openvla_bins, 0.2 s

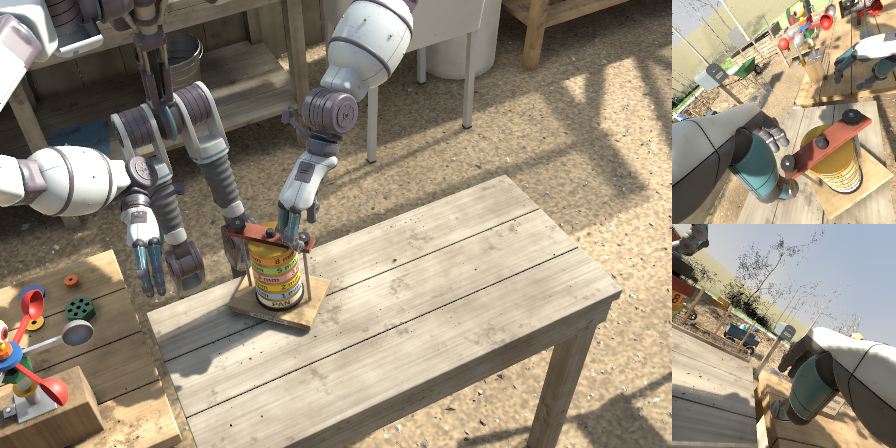R -380 127 1532, 16 98 14, 13 12 -98, 50, tips 21 23 153, 33 93 155, 9 93 154. L -69 9 1487, 5 71 70, 43 -65 63, 58, tips 21 -19 153, 34 -97 155, 9 -97 155. Base. Camera 2088, -5 -70 -71

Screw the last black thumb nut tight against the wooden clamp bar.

128 128 128 128 128 128 107 128 128 128 128 128 128 128 128 128 127 130 130 128 119 119 124 128 128 128 128 128 128 128 128 128 128 128 128
